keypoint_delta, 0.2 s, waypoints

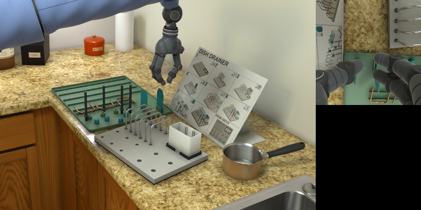R 58 655 1636, -5 100 -4, -84 -6 -53, 16, tips 0 -20 177, 15 19 178, -15 19 178. Base. Camera 839, 2 43 90, 100 -4 0

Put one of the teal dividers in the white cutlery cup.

R490509542504500502496500498t500500500i500500500m500500500 B500500500
